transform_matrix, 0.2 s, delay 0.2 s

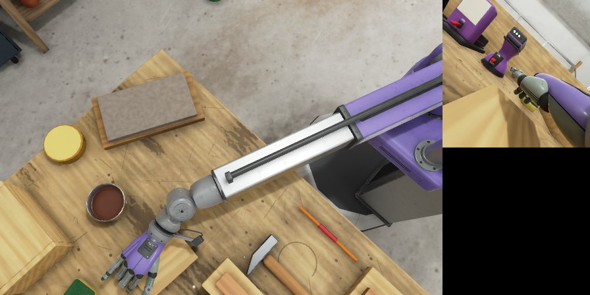R 295 948 21, -3 54 -84, -13 83 54, 0, tips 64 95 80, 21 86 123, 4 85 123, -13 79 119, -38 118 85. Camera 186 768 999, 19 -21 -96, -71 -70 1
matrix: -0.991 -0.131 -0.032 0.295 -0.127 0.829 0.545 0.948 -0.045 0.544 -0.838 0.021; gripper: 0.000; thumb: 0.064 0.095 0.080; index: 0.021 0.086 0.123; middle: 0.004 0.085 0.123; ring: -0.013 0.079 0.119; little: -0.038 0.118 0.085

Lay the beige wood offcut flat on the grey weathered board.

matrix: -0.991 -0.131 -0.032 0.294 -0.127 0.829 0.544 0.947 -0.044 0.544 -0.838 0.005
